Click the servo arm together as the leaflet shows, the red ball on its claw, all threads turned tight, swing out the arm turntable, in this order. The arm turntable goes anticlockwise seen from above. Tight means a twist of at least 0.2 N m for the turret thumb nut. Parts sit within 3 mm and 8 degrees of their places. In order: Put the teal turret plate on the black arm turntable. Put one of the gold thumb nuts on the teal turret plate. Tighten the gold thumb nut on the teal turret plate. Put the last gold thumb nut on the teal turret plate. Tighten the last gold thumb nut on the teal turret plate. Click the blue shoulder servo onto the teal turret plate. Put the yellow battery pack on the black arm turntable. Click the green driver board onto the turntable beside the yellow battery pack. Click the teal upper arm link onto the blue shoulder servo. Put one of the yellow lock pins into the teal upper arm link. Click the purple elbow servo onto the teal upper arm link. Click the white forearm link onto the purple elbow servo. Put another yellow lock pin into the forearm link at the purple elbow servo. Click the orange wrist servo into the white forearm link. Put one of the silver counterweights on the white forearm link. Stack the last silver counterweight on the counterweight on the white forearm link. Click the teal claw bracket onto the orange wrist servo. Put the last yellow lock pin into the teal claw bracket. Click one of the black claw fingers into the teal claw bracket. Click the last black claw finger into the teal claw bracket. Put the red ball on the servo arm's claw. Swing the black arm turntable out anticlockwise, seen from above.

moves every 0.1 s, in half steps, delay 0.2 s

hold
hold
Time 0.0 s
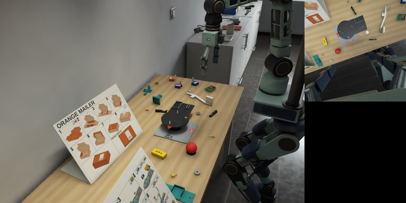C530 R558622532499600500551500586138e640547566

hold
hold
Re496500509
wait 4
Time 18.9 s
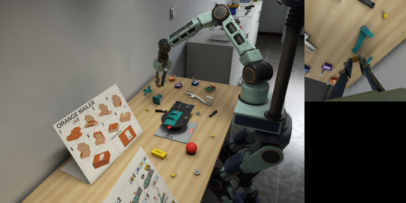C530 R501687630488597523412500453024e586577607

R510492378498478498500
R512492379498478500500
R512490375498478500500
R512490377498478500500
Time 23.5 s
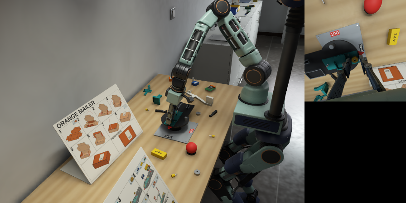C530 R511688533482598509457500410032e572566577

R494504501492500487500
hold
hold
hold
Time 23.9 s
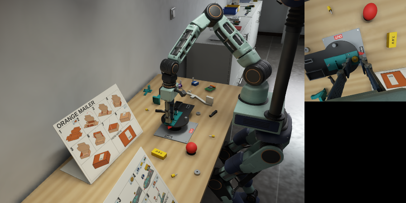C530 R510687533499600500457500410032e567574585

R500500500500472500500
R500500500500442500500
R500504502500422500500
R500508502500414500500
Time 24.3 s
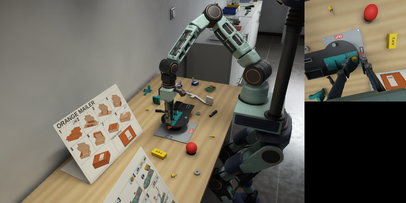C530 R510687533500600500459500409032e566575586

R500510500500410500500
R500512498500410500500e486540530
R500514500500420498500
R500512500500434498468
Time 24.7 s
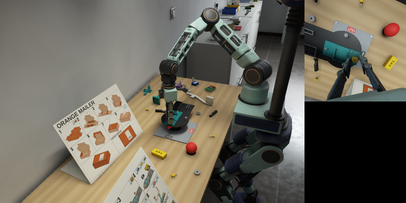C530 R510689533500600500526500403032e564581591

R500506500500462500500
R500502500500488500500
hold
R500500500500500500500
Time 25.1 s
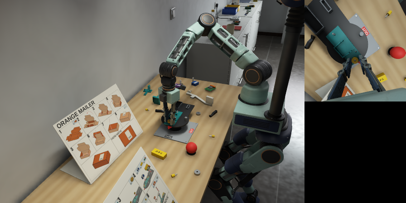C530 R510691533500600501568501426024e562587596

hold
hold
hold
R500500500500536500500
R500500500500574502500
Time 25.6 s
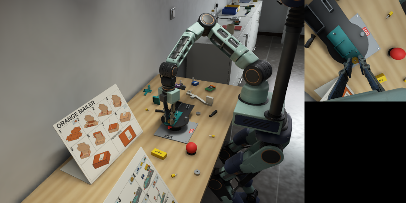C530 R510691533500600501568500427023e562587596

R500500500500598502500
R502500500500610500500e508466471
R502500500502614500500
R502500498502616500500
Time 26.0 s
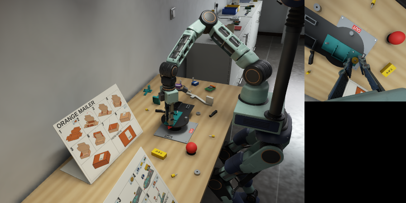C530 R510691534500600500527500404023e563582592

R500500498502614500500
R500500498502616500500
R500500498502616502500e509472460
R498500498502616502500
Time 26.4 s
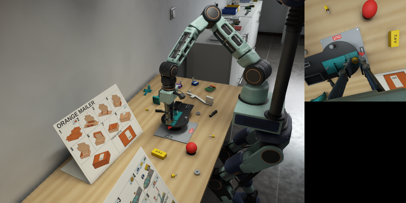C530 R510691534500600500444500417023e565574584

R498500498500614500500
R498498498500614500500
R497498496502616500500
R497498496502616500500
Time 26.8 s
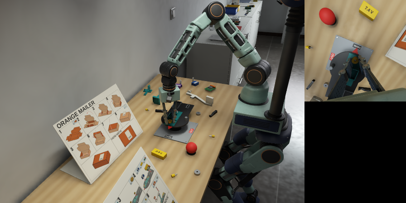C530 R511691534500600500401500490023e567569575

R497498496500616502500
R496498497500616502500
R496498497502614502500
R496498499502614502500
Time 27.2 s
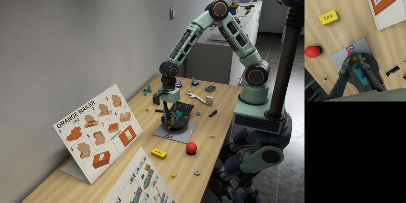C530 R511691534500600500429500570023e569564566

R496498499502614502500e506492469
R496498499502614502500
R496498499502616502500
R496498499502616502500
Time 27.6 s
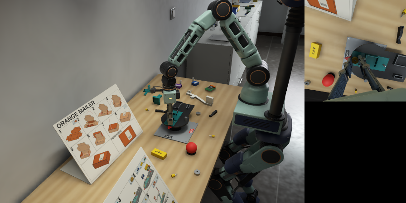C530 R511691534501600500507500600023e570562558

R496498501502614502500
R496498501502616502500
R496498501502614502500
R498498500502616502500
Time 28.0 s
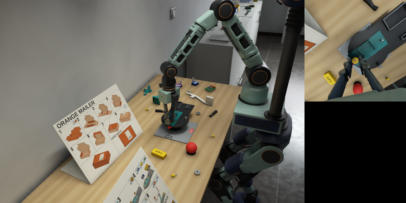C530 R511691533500600500581500558023e571561550

R498498500502616502500
R498498500502616500500e503498475
R498498502502614500500
R498498500502612502500
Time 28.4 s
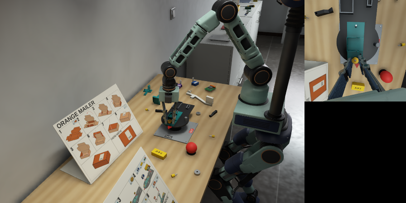C530 R510691533500600500597500474023e572560543

R500498500502604502500
R500498500502586502500e507502465
R500498500502552500500
hold
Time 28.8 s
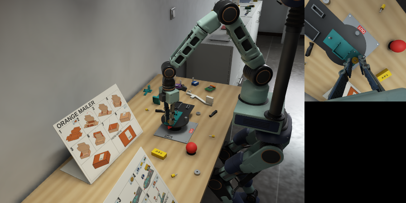C530 R510691533500600500547500412023e572560538

hold
R500496500500500502500
hold
R500498500500500500510
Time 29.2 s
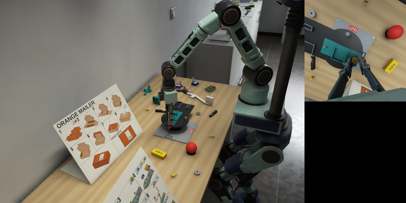C530 R510692533500600500525500403023e573560535

R500498500500500500509
R500498500
hold
R500498500500480500500
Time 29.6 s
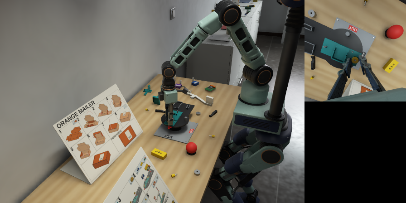C530 R510691533500600500525500403028e573560535

R502492500500446500500
R502488500500414498500
R500486500500396498500
R500488500500388500500
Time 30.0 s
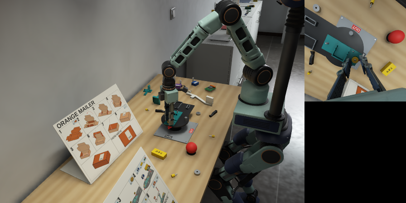C530 R510690533499600500542500409032e574560536

R500494500500386500500
R500498500500384498500
R500500500500386498500
R500500500498384500500
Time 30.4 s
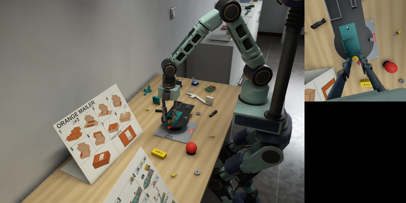C530 R510688533500600501595501470032e574559542

R500500500498386500500
R500500500500386498500
R500500500500384498500
R500502500500386498500
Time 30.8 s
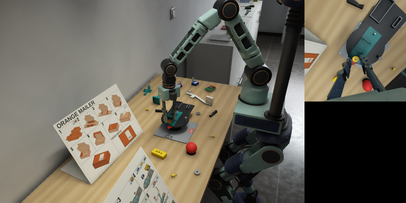C530 R510688533499600500585500553032e574559548

R500502500498384500500
R500500500498384500500
R500498502500384500500
R500500500500384498500
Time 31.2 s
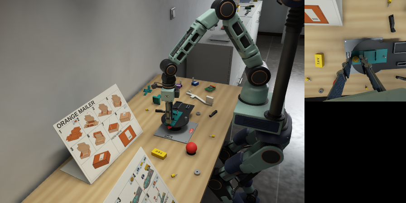C530 R510688533500600500513500599032e573560554

R500502500500386498500e491512540
R500500500500388500500
R502500500500384500500
R500500498500384498500
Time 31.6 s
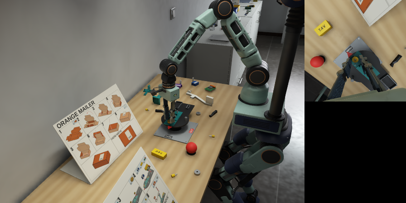C530 R510688533500600500432500574032e571562561

R500502500500384498500
R500502500498386498500
R500500500498384500500
R500500500498384500500e490524548
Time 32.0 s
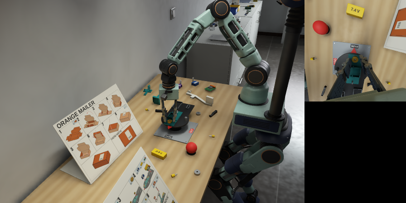C530 R510688533500600501400500495032e570564569

R502500500500386500500
R500502500500386500500
R500502500500384498500
R500506500500384498500
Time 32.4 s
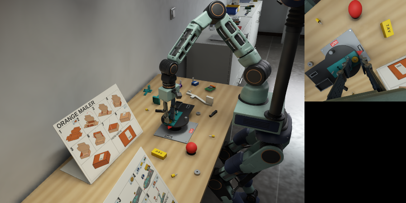C530 R510688533500600500431500428032e568569578

R500512500498384500500
R500514500498392500500
R500514500500404498500e484542534
R500510498500432500468e487532524
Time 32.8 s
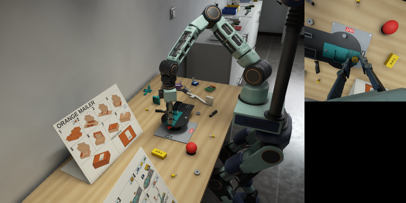C530 R510689533500600500522500402032e565577587

R500506500500466500500
hold
R500500500
hold
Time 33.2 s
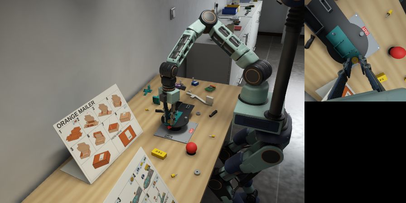C530 R510691533500600500567501426024e563583592

hold
hold
hold
R500500500500538500500
R500500500500576500500
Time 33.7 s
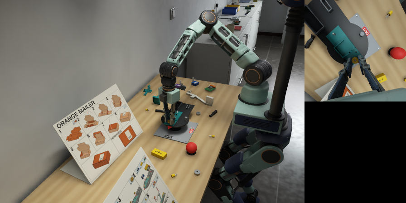C530 R510691533500600500568500426023e563583592

R500500500500598500500
R502500500500610500500
R502500500502616500500
R502500498502618500500
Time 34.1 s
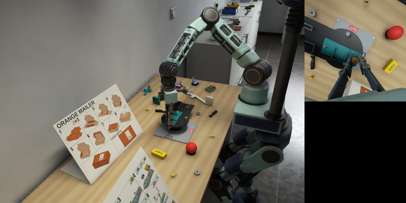C530 R510691534500600500516500401023e564578588

R500500498502618502500
R500500498502614500500e509476460
R500500498502614500500
R498500498502616500500
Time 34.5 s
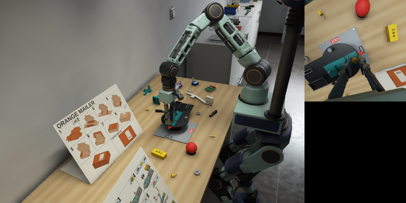C530 R510691534500600500433500425023e566571579

R498500498502618500500
R497500496502618502500
R497500496502614502500
R497500496500616502500
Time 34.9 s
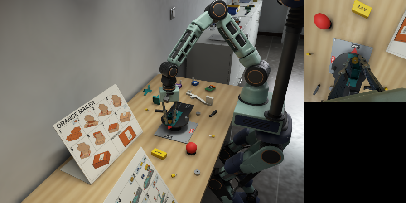C530 R511691534500600500400500504023e568566570

R496498497500616502500
R496498497500616502500
R496498497502616502500
R496498497502616502500e502492469
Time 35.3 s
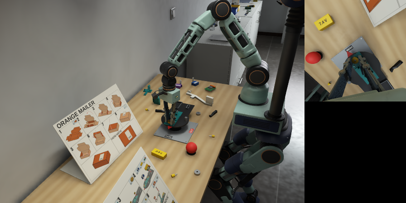C530 R511691534500600500440500580023e570563561

R496498499502614502500
R496498499500616502500
R496498499502616502500
R496498499502616502500
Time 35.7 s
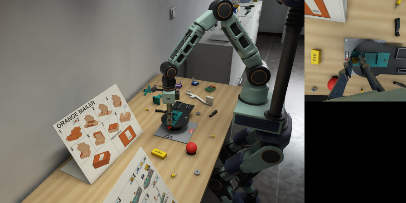C530 R511691533501600500523500597023e570561554

R496498501502616502500
R496498501502618502500
R496498501502616502500
R498498500502616502500
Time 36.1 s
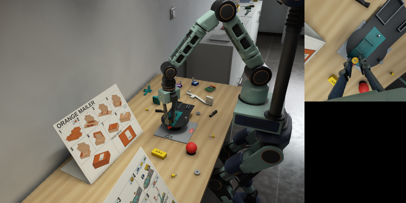C530 R511692533500600500590500544023e571560547

R498498502502616502500
R498498502502616502500
R498498502502616502500
R498498500502616502500
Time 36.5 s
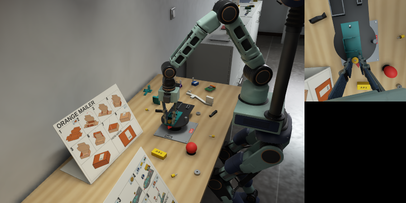C530 R510692533500600499591500459023e572560540

R500498500502604500500
R500498500502586500500
R500498500502550500500
R500498500502518500500
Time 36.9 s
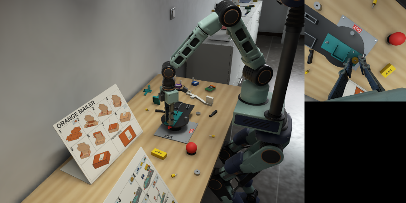C530 R510692533500600499532499405023e573560533

hold
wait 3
R500496500
hold
hold
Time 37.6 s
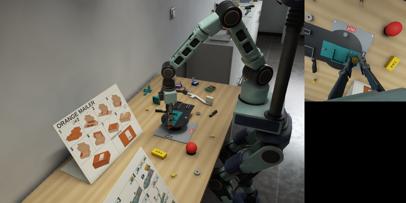C530 R510692533500600500517500402023e573561531

R500496500500500500510
R500496500500500500508
hold
R502500500
R502498500502480500500
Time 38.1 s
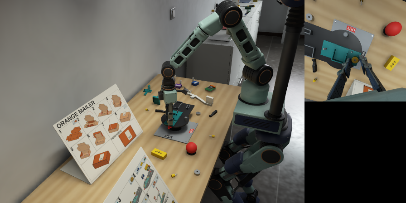C530 R510691533500600500517500402031e573561531

R502492500500444500500
R500488500500414500500
R500486502500396500500
R500488500500388498500
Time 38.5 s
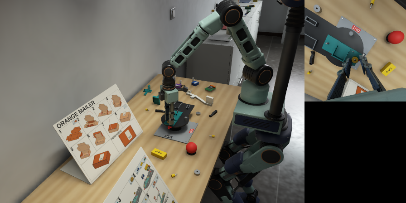C530 R510690533500600500544500410031e574560533

R502494500500384498500
R500498500498386500500
R500500500498384500500
R500500500500384498500
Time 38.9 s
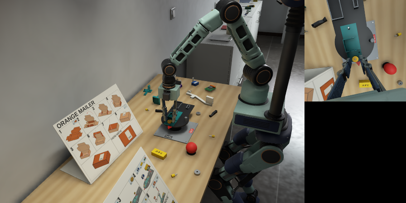C530 R510688533500600501596500473031e575559538

R500500500500386498500
R500500500500384498500
R500500500498386500500
R500500498498384500500
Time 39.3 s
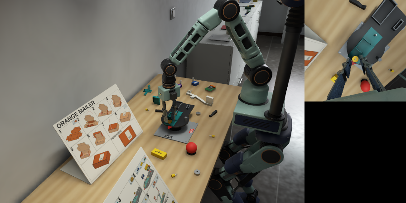C530 R510688534500600501582500557031e574559544

R500500500500384498500
R500502500500384498500
R500502500500386500500
R500500500500386500500
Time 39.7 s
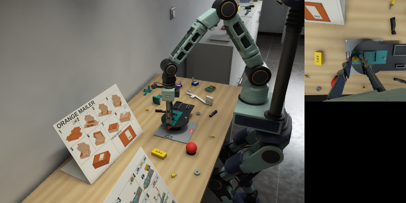C530 R510688533500600500507500600031e573559550

R500500500500384498500
R500500500500384498500
R500500500498386498500
R500500500498386500500
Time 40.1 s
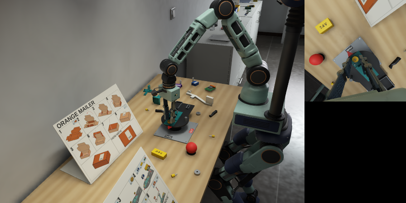C530 R510688533500600501428499569031e572560557

R500500500498384500500
R502500500500384500500
R500500500500384500500
R500502500500384498500
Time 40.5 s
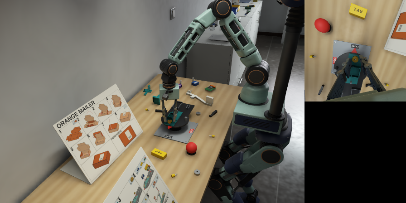C530 R510688533500600500401500489031e571562564

R500502500500384498500
R500500500500386500500
R500500500498384500500
R500506500498386498500
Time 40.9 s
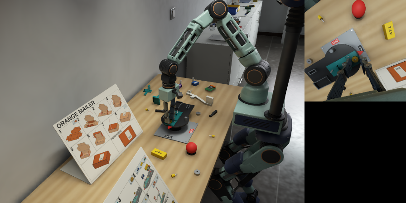C530 R510688533500600501445501416031e569566572

R500512500500386498500
R500514500500392500500e484540543
R500514500498402500500
R500510500498430500468
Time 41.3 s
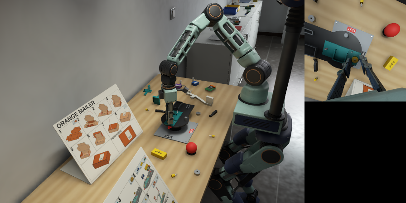C530 R510689533500600501528501404031e566572582

R500506500500468500500
hold
R500500500500500500500
hold
